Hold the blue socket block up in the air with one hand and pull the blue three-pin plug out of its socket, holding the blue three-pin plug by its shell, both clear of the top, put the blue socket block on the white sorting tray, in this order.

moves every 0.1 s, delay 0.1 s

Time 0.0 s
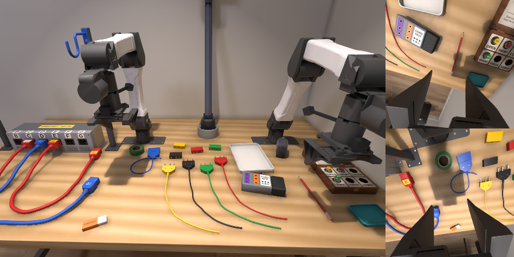C528 R437580404501600499600499496075 L586588363499600499600501498075

hold
R504503504501499500500
R511508510501498500500
R520515519502496500500
R529522527503494501500
R535531530503494501500
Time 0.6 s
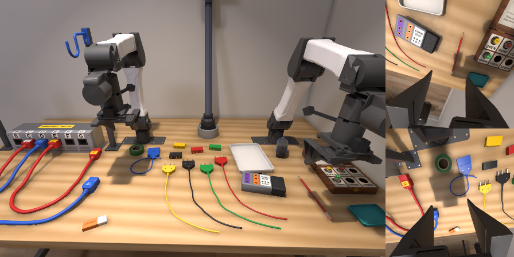C528 R440582407501600501600499500075 L586588363499600499600501498075

R537540531503495501500
R533546527502497501500
R528549519500498500500
R522546510498500500500
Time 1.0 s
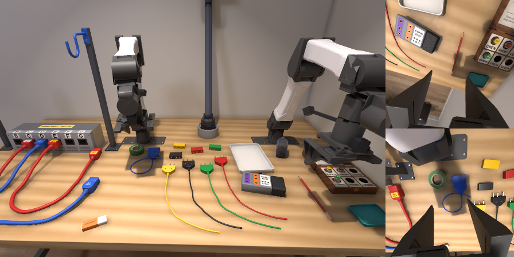C528 R450594420499600509599500511075 L586588363499600499600501498075

R517541502
R513530496
R509519493
hold
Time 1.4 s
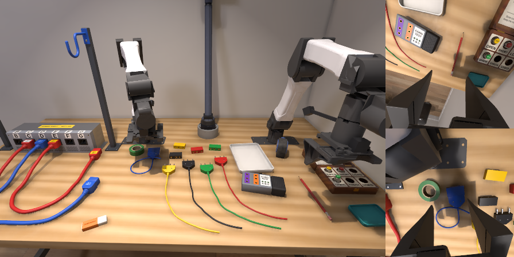C528 R454604424498599510599501512075 L586588363499600499600501498075

hold
R503503495498501499488
R506507494498502499500
R510513492497503499500
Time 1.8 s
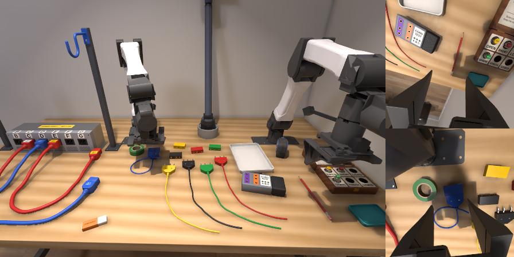C528 R455607423499600507599500511071 L586588363499600499600501498075

R512521490496503498500
R513526488495504498500
R512529488
R511528489
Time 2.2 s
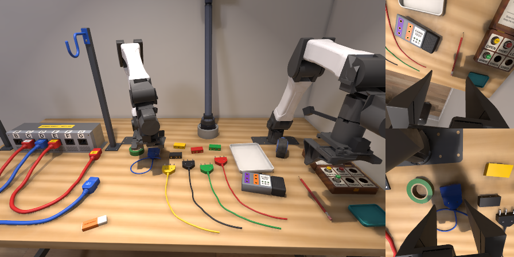C528 R457611422499600507599501510063 L586588363499600499600501498075

R509524491
R506519492
R505513493
hold
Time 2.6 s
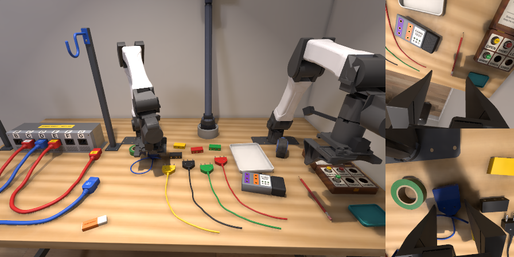C528 R459618421499600505600500509063 L586588363499600499600501498075

hold
R503504496498501498460
R503504496498502498460
R500504495498501500460
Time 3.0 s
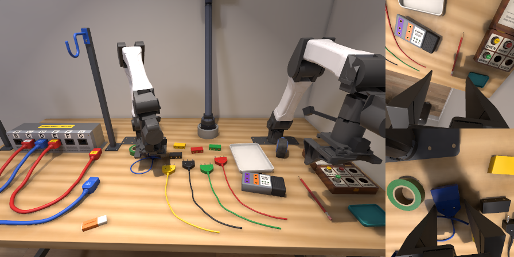C528 R459619421501600505600498508048 L586588363499600499600501498075

R500504496498501500490
R501502496498500500490 L499500501
R501492495496500499490 L493497506499500504500
R503479494495500498500 L486495512497500508500
R509462490492501493500 L475490520495501514500
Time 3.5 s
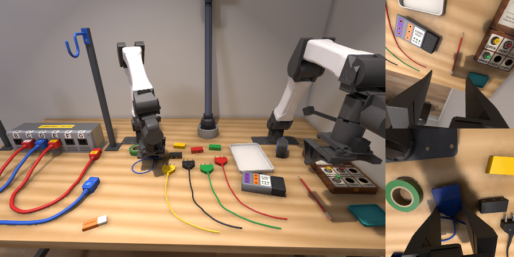C528 R459619420501600504600498508047 L585588364499600500600501498075

R514449490492501488500 L464487526493501519500
R520445492493501482500 L455486528492501524500
R525446494495500478500 L449486529492501528500
R528450494497499474500 L447485528493500530500
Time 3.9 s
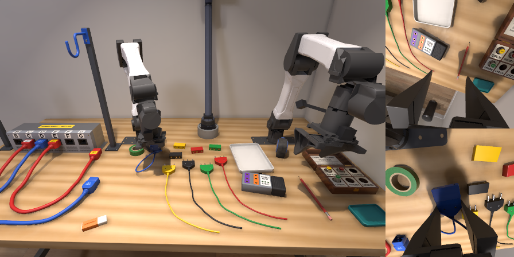C528 R464605414514599490599487507047 L577585373484599494599515495075

R532455493497498472500 L445484526493500531500
R534459490497498470500 L445483524493500532500
R537462489497497469500 L446483523494500532500
R538465487497498468500 L448482522495499533500
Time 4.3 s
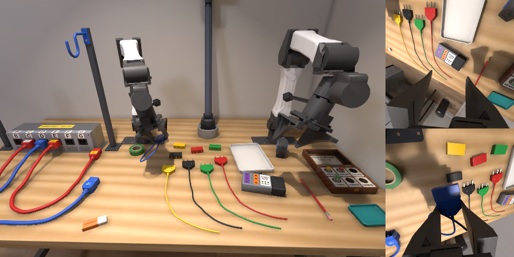C528 R470593410533593485594467507047 L565582381463592489593536493075

R538466484496498467500 L450481520496499533500
R538467481496499467500 L451480518497499533500
R539467480496499466500 L452480516498500533500
R540468479496500466500 L453481514498500533500
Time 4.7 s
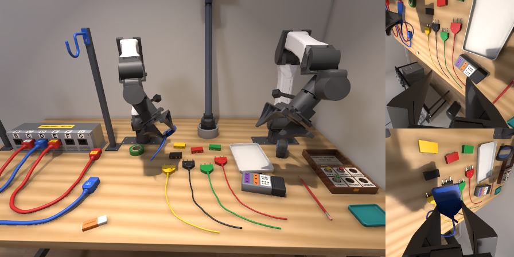C528 R479585407556581484583444508047 L552579389440579485580559491075

R540469479497500465500 L455481513499500533500
R540472479498500465500 L457481511500499534500
R539472477499500464500 L459480509501499534500
R538472476499501464500 L461478506501500534500
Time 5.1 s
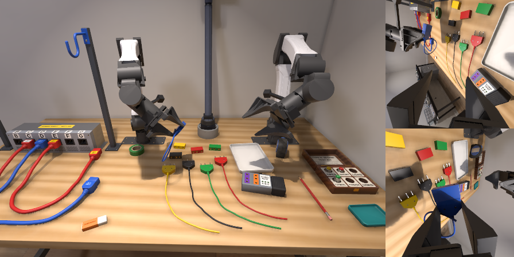C528 R489579402578560483561421508047 L540577395419557485559581492075

R536471475499501464500 L463477503501500534500
R536470475499501464500 L465475500502501533500
R535469475499500465500 L467474499502501533500
R533470476499499466500 L471473497502501532500
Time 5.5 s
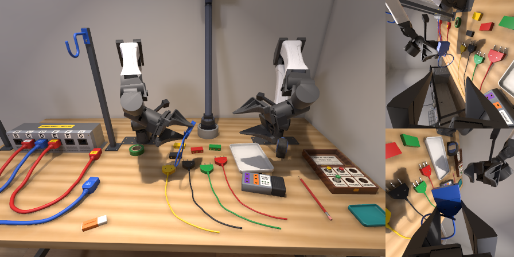C528 R499577397592536483537407502047 L530576398407535487535594497075

R529469478498499468500 L475473497501501530500
R524470483497499472500 L480472496499501527500
R518469488495499476500 L485472497497501523500
R511471493494499482500 L490473499495501518500
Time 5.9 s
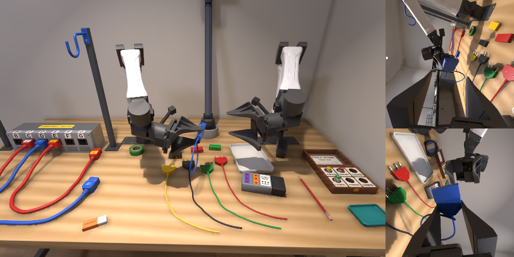C528 R506577392597517483516401495047 L524576398402516488515599505075

hold
L498482501495501508500
hold
hold
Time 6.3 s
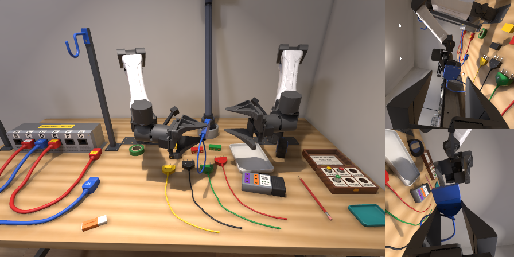C528 R509571389598503482502400499047 L521571397401502488502600502075

hold
hold
L494501495499500502500
L487504489498499503500
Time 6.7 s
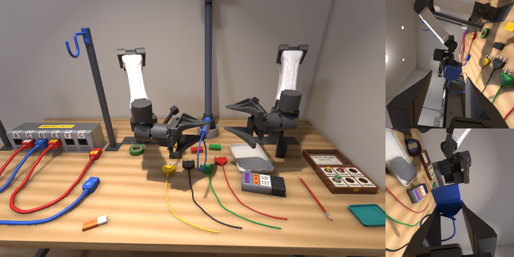C528 R509570389598501482501400500047 L521569397401500488500600500075

L477506483498499505500
L471504481496498506500
L468501482495497507500
L470497485
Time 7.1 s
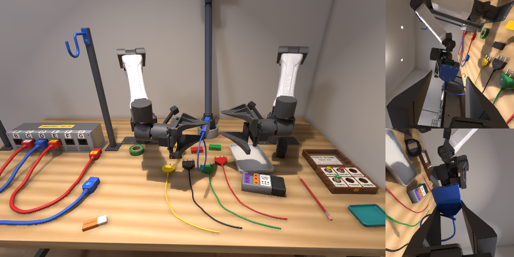C528 R509570389598501483501400500047 L516573394401500490500600502075

L474497488
L480497490497497502500
L486498492
hold
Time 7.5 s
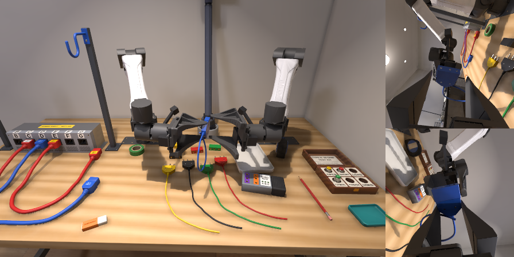C528 R509570389598501483501400500047 L507574391401496489496600499075

hold
hold
L497501498500498500500
L495499500499498500500
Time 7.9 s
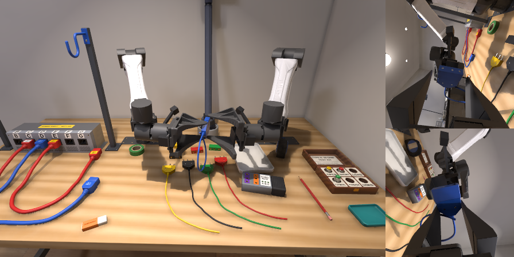C528 R509570389598501483501400500047 L506573390401495488495600498075

hold
hold
hold
hold
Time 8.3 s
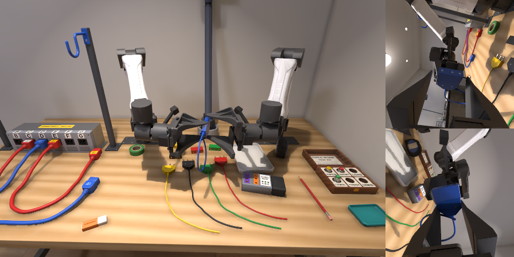C528 R509570389598501483501400500047 L505573390401495488495600497075

hold
L499500498499499500460
L499500498499499500460
L499500498499499500460
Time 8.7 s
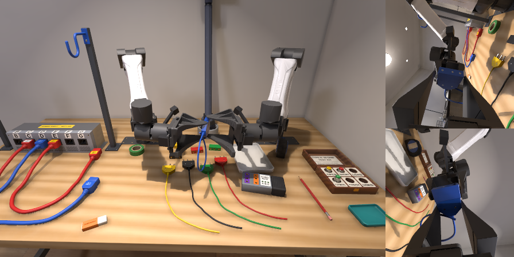C528 R509570389598501483501400500047 L505573390401495487495600497054

L500500498499499500490
R500499500500500499500 L500500500499500500490
R500498496500501499500 L500500504499501500490
R499498491500503499500 L501500508499503500500
R498498485500505499500 L502500512499505500500
R498497480500506499500 L502499517499506500500
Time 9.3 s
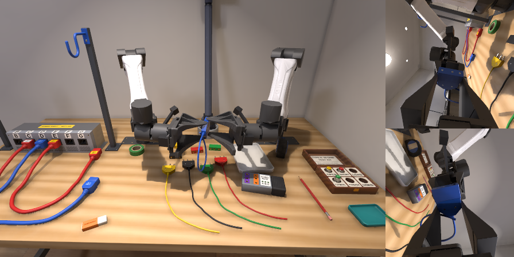C528 R509570389598501482501400500047 L505573391401495487495600497049

R497497476500508499500 L503499521499509500500
R496497472500511499500 L504499526499511499500
R495497468500514499500 L505500529498514499500
R494497465499516499500 L506500533498517499500
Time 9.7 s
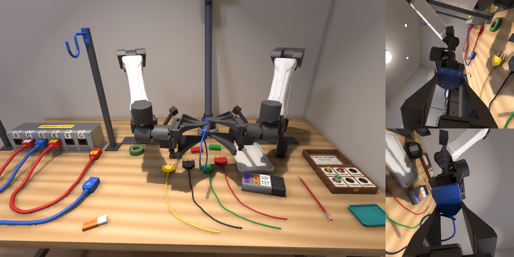C528 R509570388599501485501400499047 L505573391401495484495600498049

R494497461499517499500 L506500537498519500500
R493496458499519499500 L507500540498521500500
R493496456499520499500 L507500543497522500500
R493495456499521499500 L508500544497523500500
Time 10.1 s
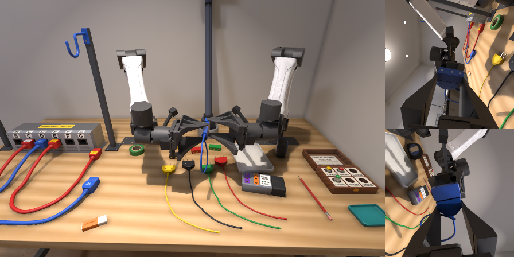C528 R509570386599501486501400499047 L505573391402495482496600498049

R496496467499517499500 L507500534498519500500
R498497482 L505499518
R498498490
hold
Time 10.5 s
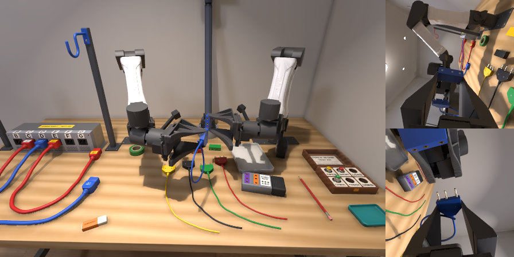C528 R507570376595501469500400499047 L507574401400496501496600498049

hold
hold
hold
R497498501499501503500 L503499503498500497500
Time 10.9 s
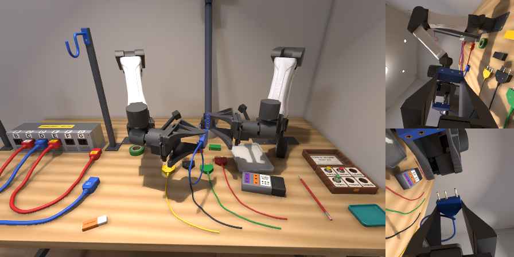C528 R507570375595501468500400499047 L507574402400496503496600497049

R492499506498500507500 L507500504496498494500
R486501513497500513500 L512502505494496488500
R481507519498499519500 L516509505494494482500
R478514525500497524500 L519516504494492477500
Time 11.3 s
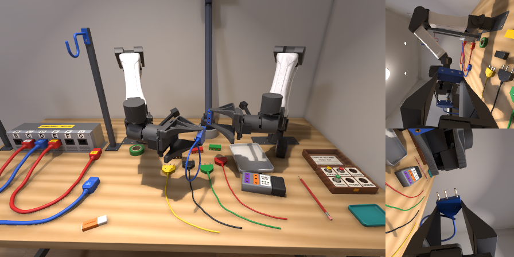C528 R505567376594503466505400504047 L509570403400498501498599490050

R476521529502496528500 L522522503495490473500
R474528533505496530500 L525528504497490470500
R473532536506495531500 L528531505498489468500
R472534538508496531500 L530534507499489467500
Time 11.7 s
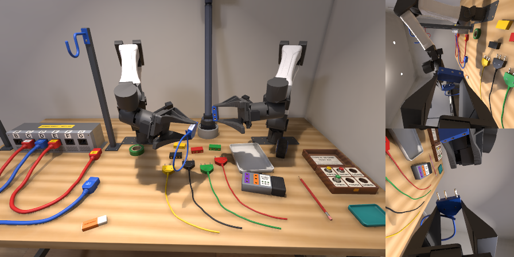C528 R498566381592521466526404510047 L514569404401515492516597480049

R470534538508496532500 L531534508499489466500
R469533539508496532500 L532534509499490466500
R468533539508496532500 L533532508499490466500
R467533539509496532500 L534531508498490466500
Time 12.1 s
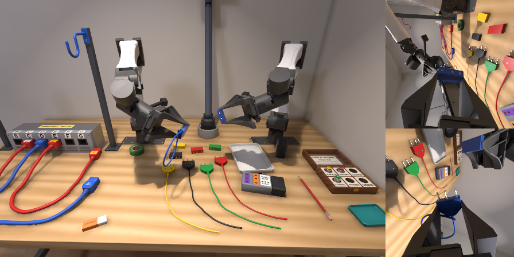C528 R490573390582548469553415509047 L522574405411541481545587479049

R466533538509496532500 L535530508498489467500
R466532537509496531500 L536529508498489467500
R466531536509496531500 L536528507499488467500
R467530535509495531500 L536527506499488467500
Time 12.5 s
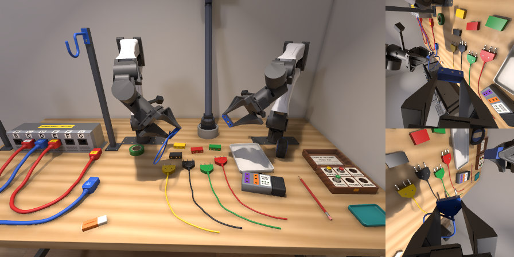C528 R483580399568569475573432507047 L529579408426562473567572481049

R467530533508495531500 L536527505499488467500
R466530531508496531500 L538528504499488467500
R465530530508496530500 L539527504499488468500
R464532529509497530500 L539528504500487468500
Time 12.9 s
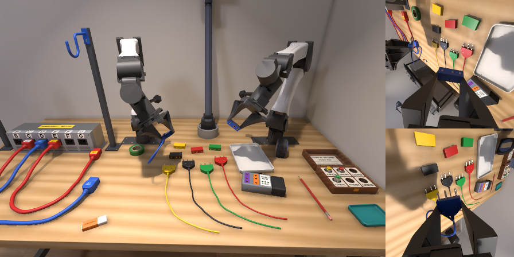C528 R475587407548586483588452507047 L536585410448579467585551486049

R464534528510497530500 L538528504500487469500
R465536527510497530500 L537530504501486469500
R466539525510497529500 L536532504501486470500
R469541522510498527500 L534535503501487472500
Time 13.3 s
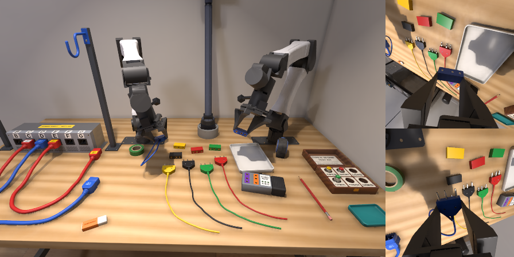C528 R467597415525597493597476507047 L544593412474590466597526495049

R472543518509498524500 L532538502501488475500
R478540512507500519500 L526537501501490480500
R485534505504500513500 L519533500501492486500
R492524499 L511523498
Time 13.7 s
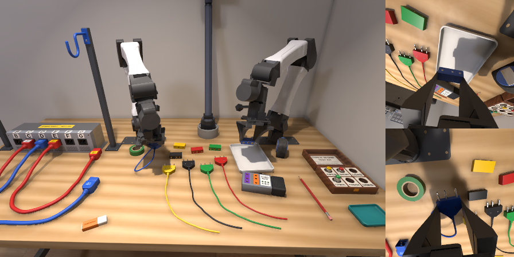C528 R461608421506600504599494508047 L551603414496595468600505503049

hold
hold
hold
hold
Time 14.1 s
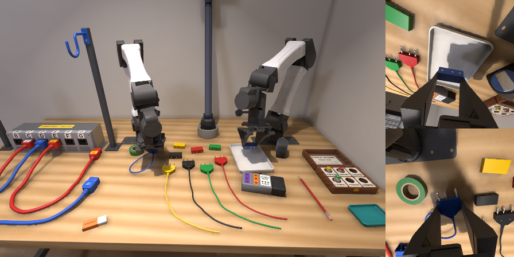C528 R459613420502600504600498508047 L553607414502595469600500506049

hold
R499506500500501502500 L499507498497499499500
R498511501 L500514498496499498500
R497516501500501503500 L500520497
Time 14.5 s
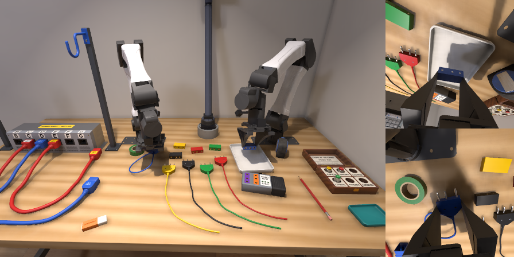C528 R459613420502600504600498508047 L553608414502595468600500505049

R498518499 L498522495495498499500
R499516497 L496520494
R500513495498501501500 L495516494
R501509494 L495510494
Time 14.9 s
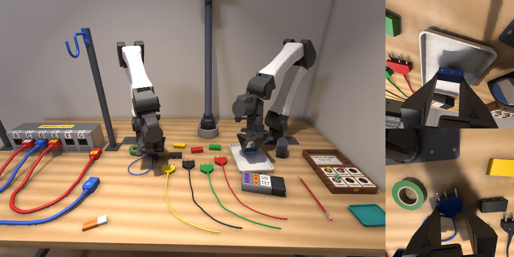C528 R458618421499600505600500508047 L554615415505594467600497506049

hold
hold
hold
L498501496
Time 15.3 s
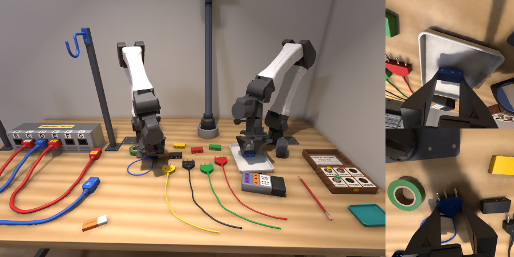C528 R459619421499600505600500508047 L553616414504594465600498506049

R500502498499501500516 L499503497499499500517
hold
hold
hold
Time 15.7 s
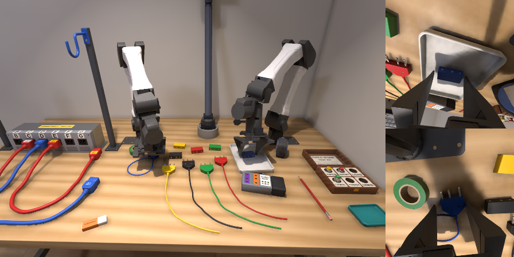C528 R457619421496600504600504509063 L553617414504594465600498506066

R507501499 L500499498
R506495500500501497500 L502492499
R504486502501501497500 L504482500500500499500
R504473502 L504470500
R501461502501500499500 L505461501501502497500
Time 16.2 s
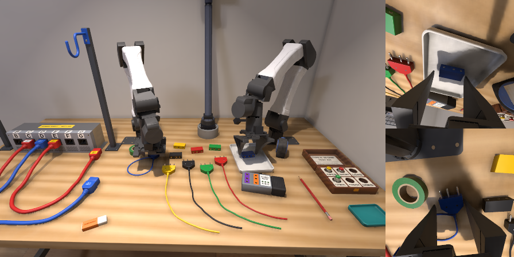C528 R458617420498600503600502508063 L552614413502593464600500507066

R499453504503499500500 L507456503502502497500
R496449506 L509454505504502496500
R495454507 L511458505
R495461509 L511466505505502495500
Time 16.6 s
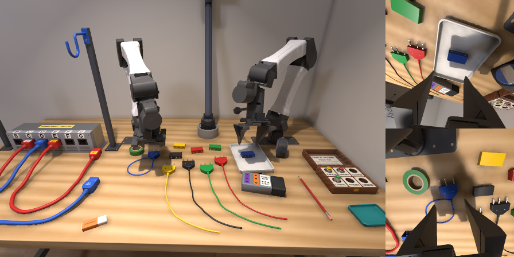C528 R459604417500600500600500508063 L551601412500593462600502506066

R495474510 L511479507
hold
R497493509505498501500 L508497507
hold
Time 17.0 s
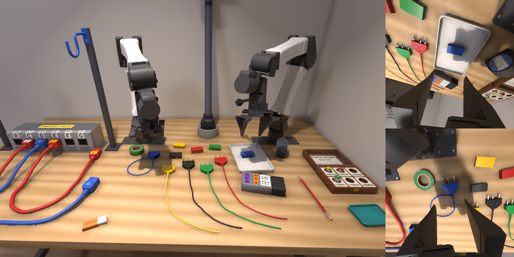C528 R458597418499600503600501508063 L553594412503593465600499505066

hold
hold
hold
hold
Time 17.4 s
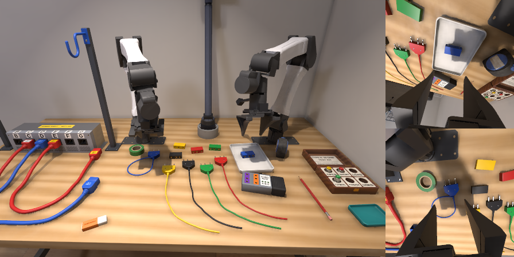C528 R458596419498600505600502509063 L554594413504594466600498505066

hold
hold
hold
hold
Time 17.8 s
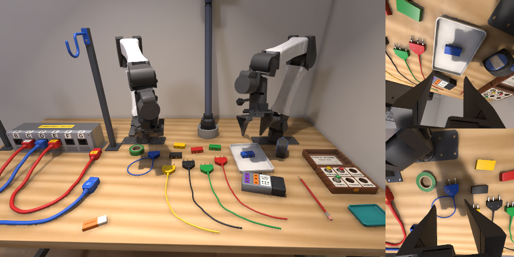C528 R458596419498600505600502509063 L554594413504594466600498505066

hold
hold
hold
hold
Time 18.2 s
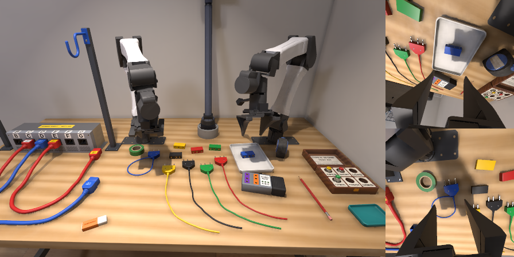C528 R458596419498600505600502509063 L554594413504594466600498505066

done
